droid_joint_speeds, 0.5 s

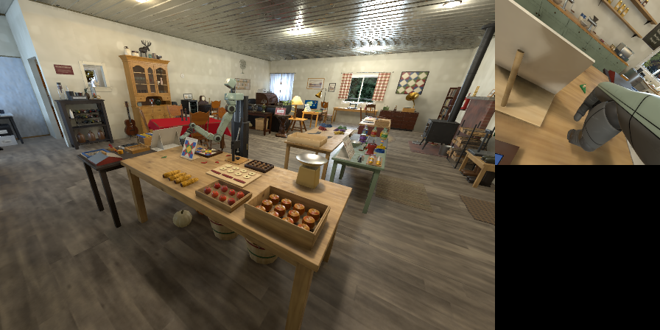R joints 32 21 105 12 -91 -17, 612 -260 91, 1 -1 -100, 98 -19 1, 10, tips 20 35 148, 21 77 150, 8 52 89, -14 48 79. Torso joints 598. Base. Camera 1933 1595 756, -76 -53 -38, -59 81 3

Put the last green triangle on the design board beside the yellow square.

[0.10, 0.55, -0.77, 0.33, 0.05, -0.55, 0.91, 0.000, 0.000, 0.000, 0.000, 0.000, 0.000, 0.000, 0.000, 0.000, 0.000, 0.000, 0.000, 0.000, 0.000, 0.000, 0.000]
